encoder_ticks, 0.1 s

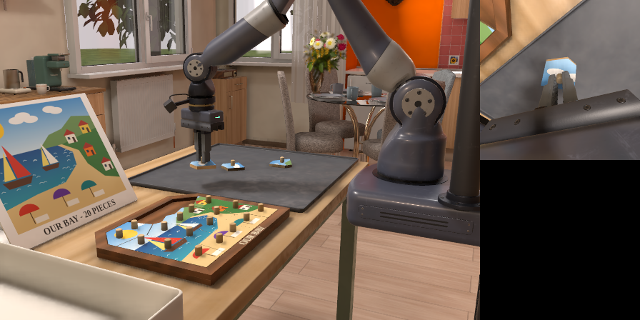R joints -12 45 79 0 57 119, 547 104 82, -1 -1 -100, 96 -29 -1, 11. Torso joints 505. Base. Camera -79 1138 376, 44 -87 -24, -89 -45 0
1910,2562,2944,2044,2692,3405,11,505,0,0,2048

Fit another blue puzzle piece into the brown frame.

1850,2568,2931,2049,2697,3210,0,505,0,0,2048
